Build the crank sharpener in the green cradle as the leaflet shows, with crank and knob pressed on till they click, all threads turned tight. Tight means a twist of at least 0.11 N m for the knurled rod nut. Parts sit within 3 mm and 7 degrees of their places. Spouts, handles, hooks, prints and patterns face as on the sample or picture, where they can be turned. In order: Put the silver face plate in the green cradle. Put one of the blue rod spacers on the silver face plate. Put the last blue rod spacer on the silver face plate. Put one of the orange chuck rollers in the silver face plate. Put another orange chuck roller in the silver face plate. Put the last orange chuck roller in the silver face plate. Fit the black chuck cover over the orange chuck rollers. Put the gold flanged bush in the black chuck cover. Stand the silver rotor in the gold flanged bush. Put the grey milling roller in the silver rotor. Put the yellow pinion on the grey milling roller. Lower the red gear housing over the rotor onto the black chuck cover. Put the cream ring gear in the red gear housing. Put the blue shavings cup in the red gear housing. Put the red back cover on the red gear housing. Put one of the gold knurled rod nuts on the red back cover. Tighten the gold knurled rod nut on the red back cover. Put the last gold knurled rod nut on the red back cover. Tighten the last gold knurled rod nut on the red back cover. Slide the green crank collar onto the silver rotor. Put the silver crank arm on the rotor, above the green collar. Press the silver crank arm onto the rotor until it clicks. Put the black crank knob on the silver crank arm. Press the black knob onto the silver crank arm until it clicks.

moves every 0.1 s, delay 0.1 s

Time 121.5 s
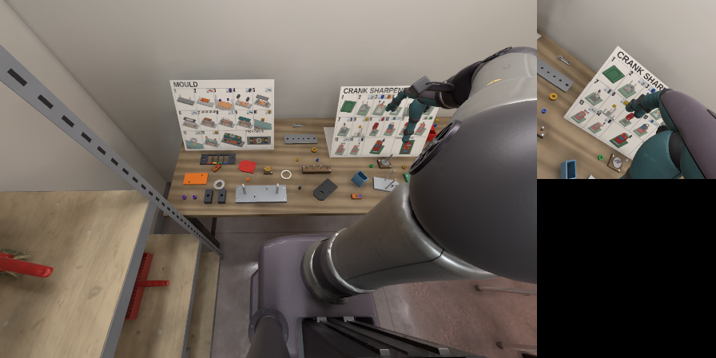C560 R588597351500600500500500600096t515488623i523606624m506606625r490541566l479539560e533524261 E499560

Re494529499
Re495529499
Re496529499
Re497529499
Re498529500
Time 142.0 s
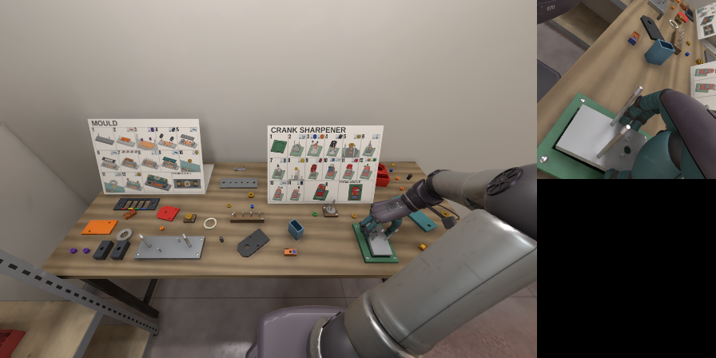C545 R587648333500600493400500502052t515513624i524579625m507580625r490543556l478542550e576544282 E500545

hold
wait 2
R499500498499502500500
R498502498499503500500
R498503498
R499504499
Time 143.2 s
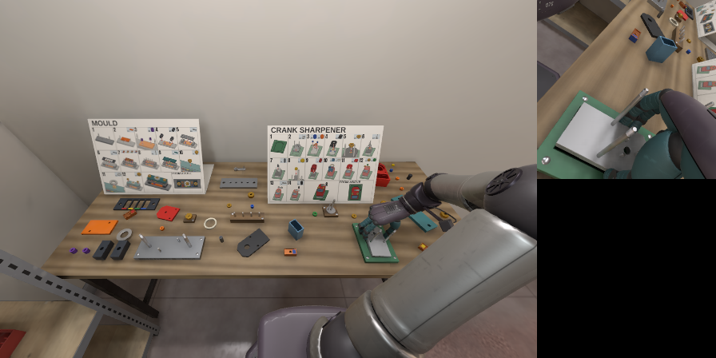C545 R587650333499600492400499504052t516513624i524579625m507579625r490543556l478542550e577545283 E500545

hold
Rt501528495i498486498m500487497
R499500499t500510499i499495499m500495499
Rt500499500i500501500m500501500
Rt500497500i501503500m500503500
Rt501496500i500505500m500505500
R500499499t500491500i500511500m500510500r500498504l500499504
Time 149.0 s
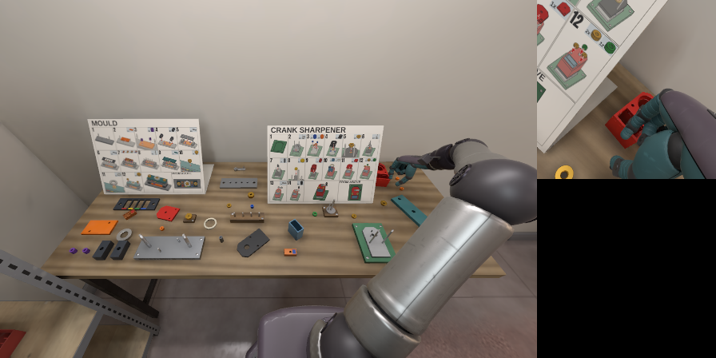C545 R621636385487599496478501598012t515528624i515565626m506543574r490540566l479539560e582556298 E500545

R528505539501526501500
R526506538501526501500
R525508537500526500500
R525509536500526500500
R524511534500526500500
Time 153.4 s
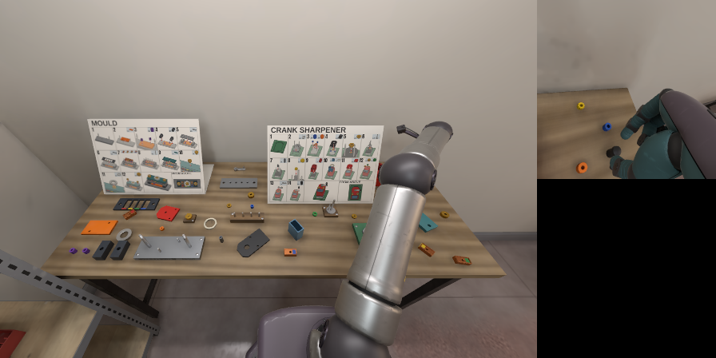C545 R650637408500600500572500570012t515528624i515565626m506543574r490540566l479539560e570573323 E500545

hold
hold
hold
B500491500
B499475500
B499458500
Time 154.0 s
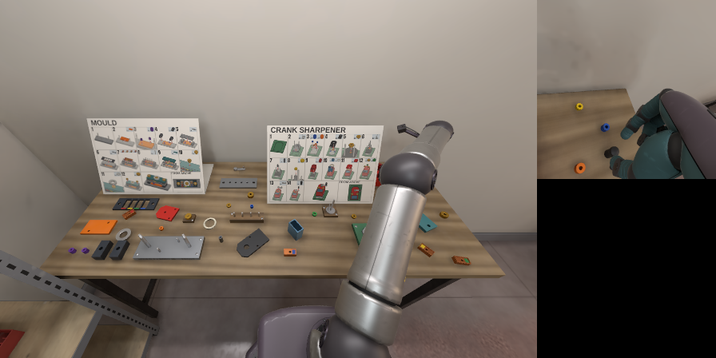C545 R650636408501600500572499570012t515528624i515565626m506543574r490540566l479539560e571573323 E500545

B498449500
R502500499 B499449500
B499458501
B499473500
hold
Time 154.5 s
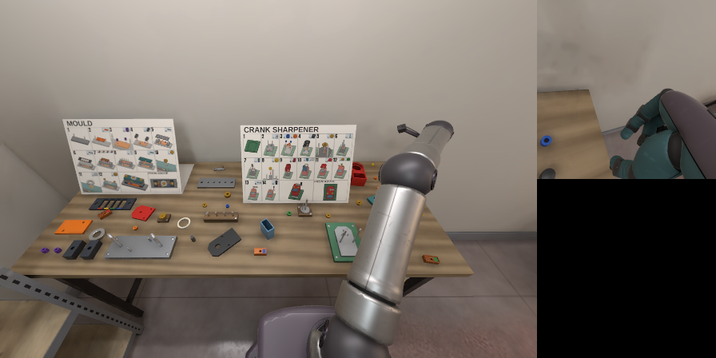C545 R649637408500600500572500570012t515528624i515565626m506543574r490540566l479539560e568573323 E500545

hold
hold
hold
hold
hold
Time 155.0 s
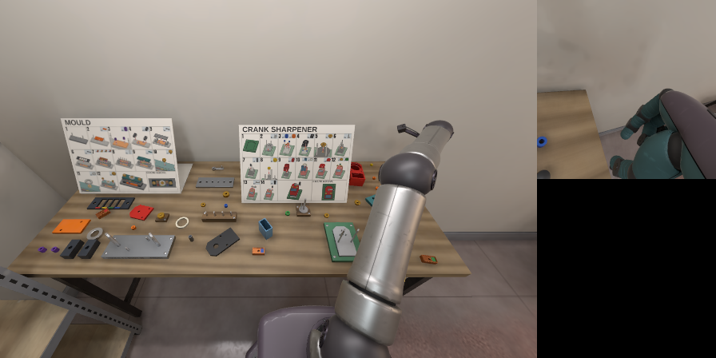C545 R650637408500600500572500570012t515528624i515565626m506543574r490540566l479539560e570573323 E500545

hold
hold
R493501503502503501500
R486503508503507503500
R473510515506511505500
R463516520507514506500
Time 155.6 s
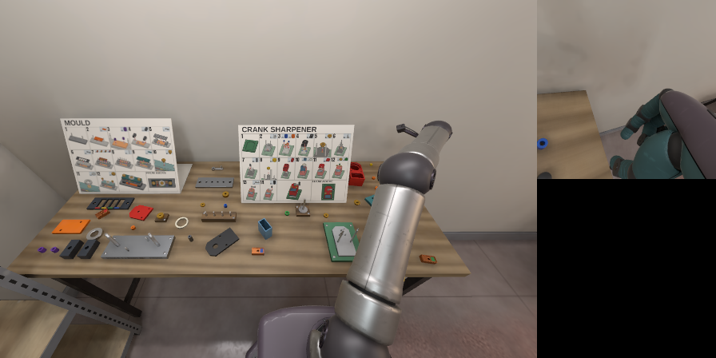C545 R648637408499600501573500568012t515528624i515565626m506543574r490540566l479539560e569573324 E500545

R459522518509516507500
R461524514508516506500
R472525507507513505500
R483523503505508503500
R493517500
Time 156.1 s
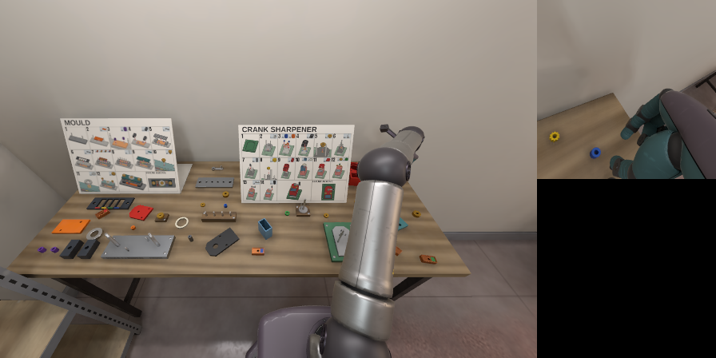C545 R635645416492599512585500552012t515528624i515565626m506543574r490540566l479539560e559573328 E500545

hold
R499503499
R499500499500501500500
R499500499
hold
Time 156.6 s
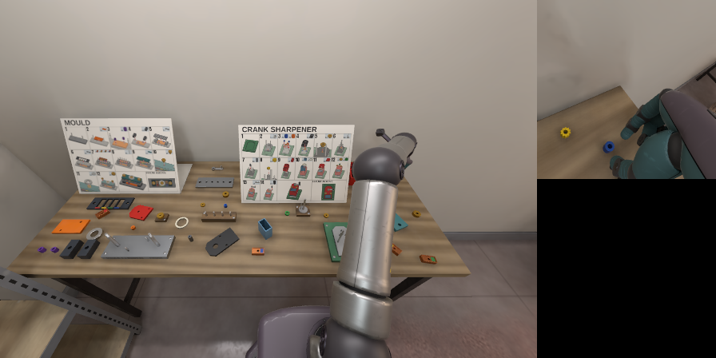C545 R633650416491598515587500549012t515528624i515565626m506543574r490540566l479539560e557573329 E500545

hold
R499505504
R498511508500499500500
R498515508
R499514505
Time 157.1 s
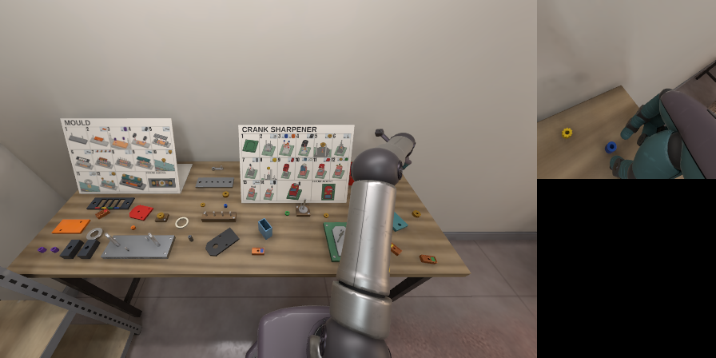C545 R633651417492599515587500549012t515528624i515565626m506543574r490540566l479539560e557575330 E500545

R499509502501500500500
hold
hold
hold
Rt500505500i500495500
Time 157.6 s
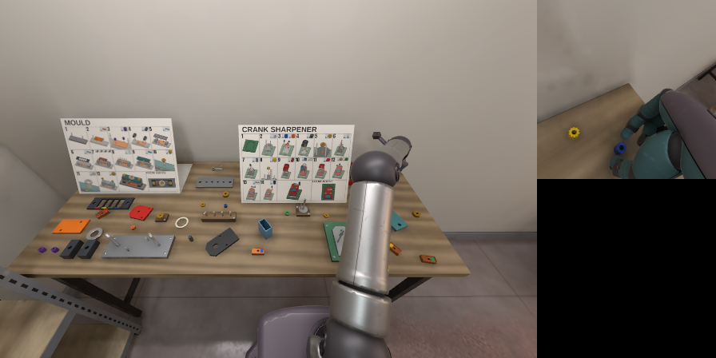C545 R632655419491598515587500549012t515528624i515565626m506543574r490540566l479539560e558577331 E500545

hold
R500501498i501494500
Rt501505500i501494500
Rt501505500i501494500
Rt500506500i500494500
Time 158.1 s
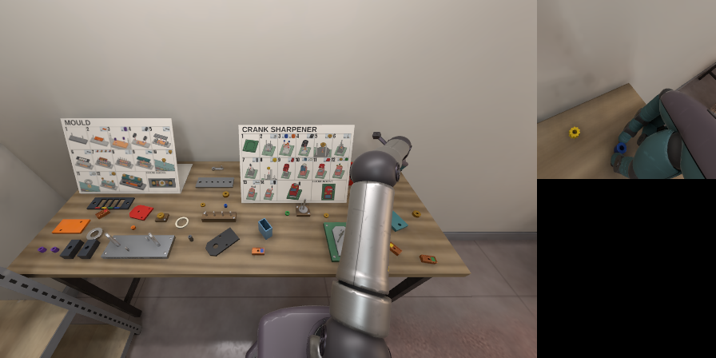C545 R632655418491598516587500549004t515532625i516558626m506543574r490540566l479539560e558577331 E500545

R500501499t500503499i500497499
Rt500507497i501493497m500500499r500500498l500500499
Rt501512496i502490496m500500497r500500497l501500497
Rt501514496i502489496r500500497
Rm500500497r500500497l501501497
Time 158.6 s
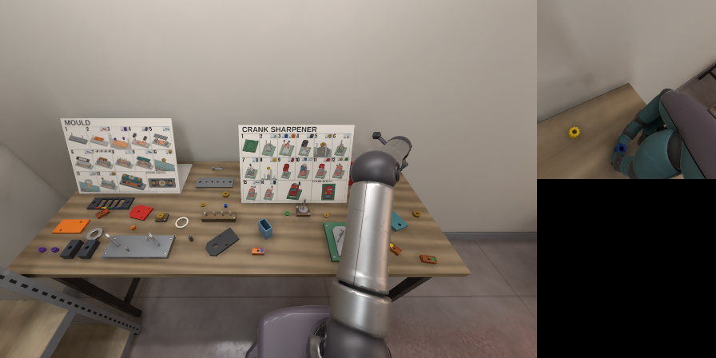C545 R632655418491598515587500549002t515533624i516556625m506543573r490540564l479539558e558577331 E500545

Rm500500497r500500497l501500497
Rt501512496m500500497r500500497l500500498
Rm500500497r500500497l500500498
hold
Rm500500497r500501497l500501498
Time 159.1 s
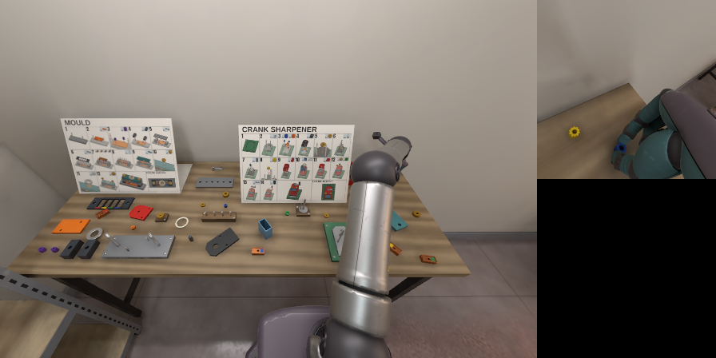C545 R632655418491598515587500549001t515533624i516556626m506544568r490540560l479540554e558577331 E500545

hold
Rm500500497l500501498
R500498499i502489496m500500497r499501498
R500488499
R500476497
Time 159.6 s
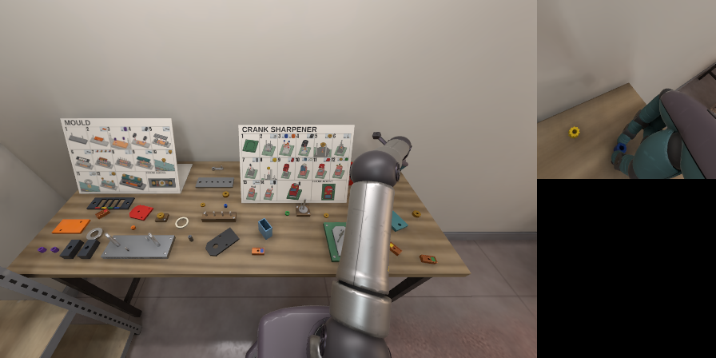C545 R632655418491598515587500549001t515534624i517556626m506544564r490541557l478541552e558577331 E500545

R499465487t500508498i501492497m500501499r500502499l500501499
R498463476500501500500t500505499i500495498m500501500r500501500l500501500
R499469470m500500502r500501502l501500501
R500479471500500500500m500500503r500500502l501499502
R501489480r500500502
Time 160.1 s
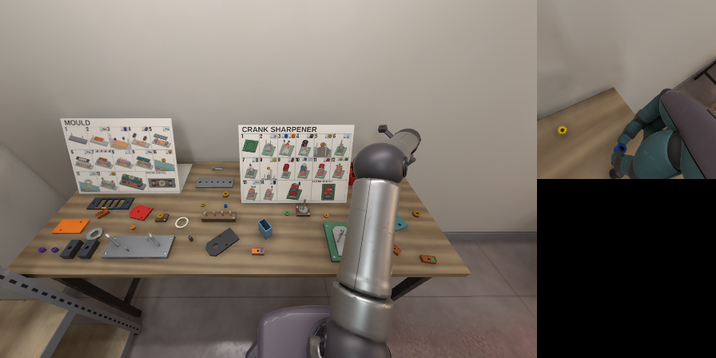C545 R632643412491598516587500549003t515533624i516556625m506544564r490542557l478542552e556569327 E500545

R501495488
hold
hold
hold
hold
B498503500
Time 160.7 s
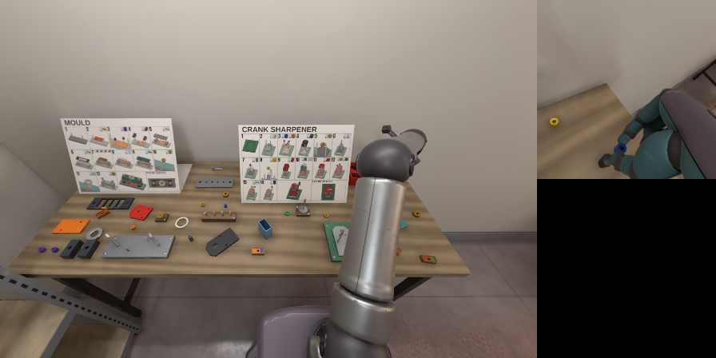C545 R632641408491598515587500549003t515533624i516556625m506544566r490542559l479541553e555564323 E500545

B493509500
R499499499 B486518500
B478527500
B472535500
B466542500
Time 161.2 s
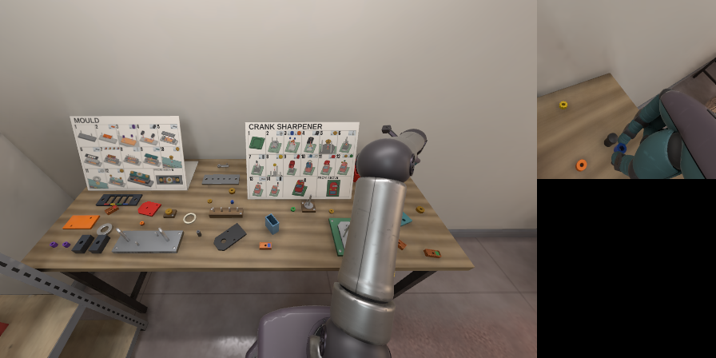C545 R632642408491598515587500549003t515533624i516556625m506544566r490542559l479541553e556564324 E500545

B461548501
B458552501
B457554500
B457554500
B457552500
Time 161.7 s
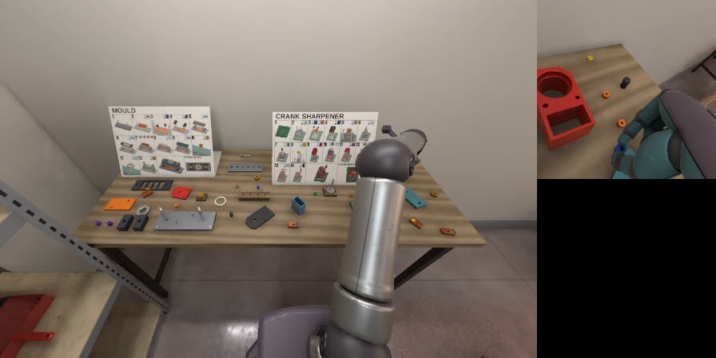C545 R632641408491598515587500549003t515533624i516556625m506544566r490542559l479541553e558564326 E500545

B460549501
B464545500
B469539500
B475531500
B482522501
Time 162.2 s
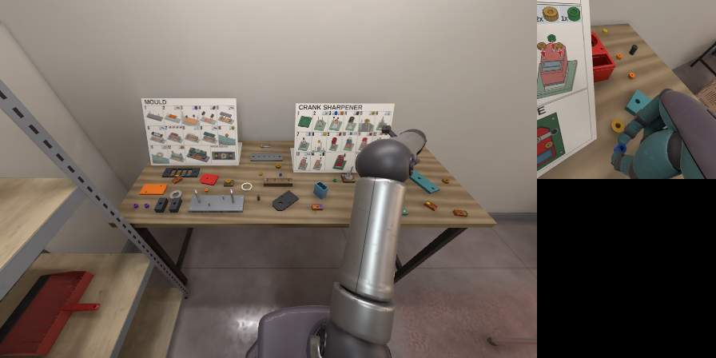C545 R632641408492598515587500549003t515533624i516556625m506544566r490542559l479541553e557564325 E500545

B489513500
hold
hold
hold
hold
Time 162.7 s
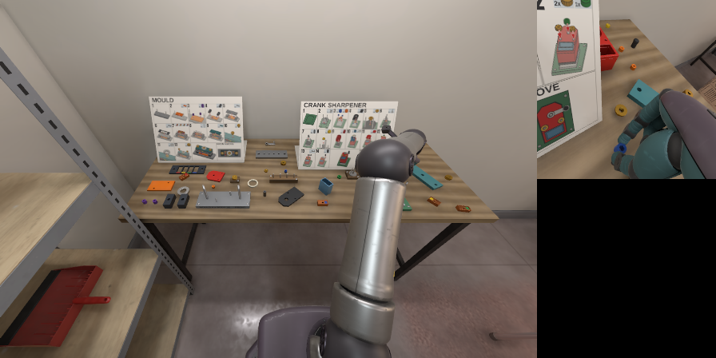C545 R632642408491598515587500549003t515533624i516556625m506544566r490542559l479541553e555564324 E500545

hold
hold
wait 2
R499496497500501500500
R496491492500503500500e496492495
R493484486500506500500e493484489
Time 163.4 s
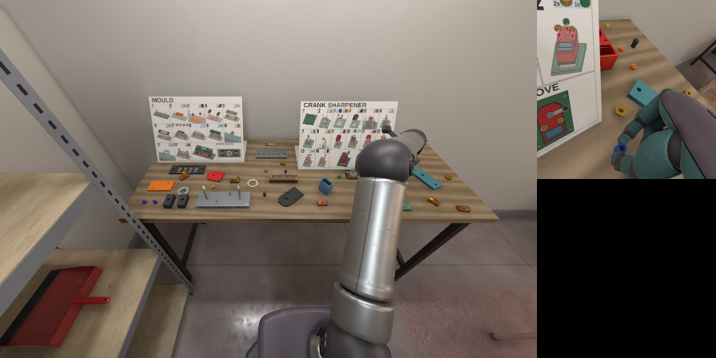C545 R632641408491598515587500549003t515533624i516556625m506544566r490542559l479541553e555564323 E500545

R490476479500509500500e490476482
R488469473500512500500e487471475
R486462467500515500500e486466469
R485456461500518500500e487464462
R484450456500520500500t501507498m500500501r500499501l500500501e489462455
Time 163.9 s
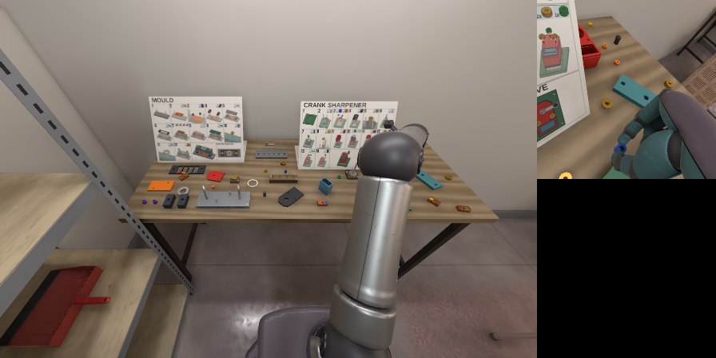C545 R629633400493598517593500538003t515533624i516556625m506544566r490542559l479541553e551555316 E500545

R485444449499522500500t501508498i501493498e493462448
R487438444499525500500t501509498i501492498m500500499r500500499l500500499e496464443
R489433440499527500500t501510497i502491497m500500498r500501498e499468441
R491432441499527500500t501511497i502489496m500500497l500501498e500474445
R493435445499525500500t501512496i502488495r500501498e500480452
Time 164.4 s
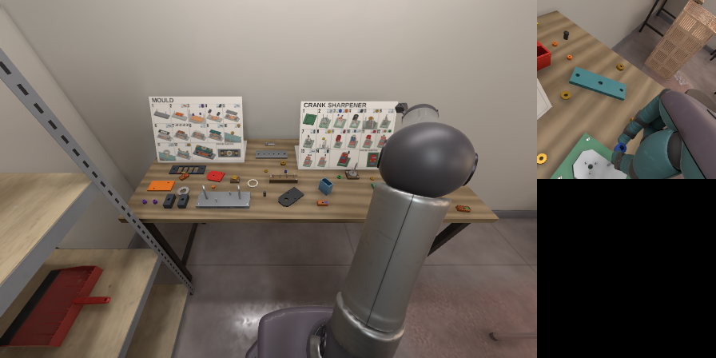C545 R623611382498598518600500509002t515534624i516557626m506544565r490542558l478541553e548540296 E500545

R495444453499522500500e500486463
R496457464499517500500l500500499e500491474
R498471476499511500500i502489496m500501499e500495484
R499484487500506500500
Rt501510497i502490497
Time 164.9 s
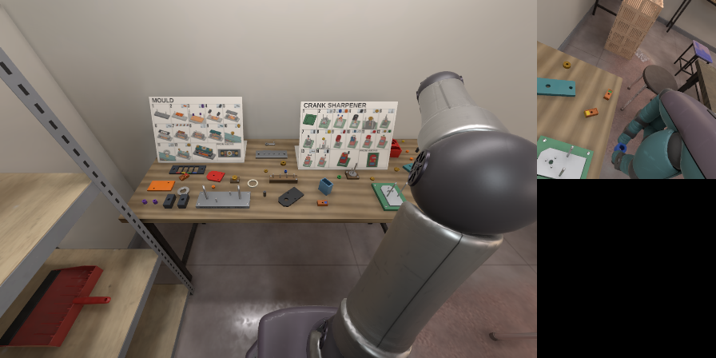C545 R621591365504598517598500481002t515534624i516556625m506545563r490543556l478542551e547534282 E500545

Rt501506498i501494498
Rt500505499m500499502r500500501l501500501
Ri500494498r500499502l501499502
Rm500499503
Rr500499502
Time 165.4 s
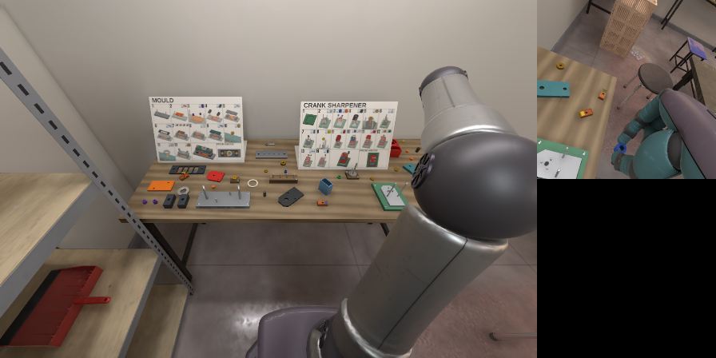C545 R621589364504598517598500479003t515533624i516556625m507545564r490542557l478541552e547534281 E500545

hold
hold
R501500499
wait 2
R499510500500503500500
R498522503500506500500
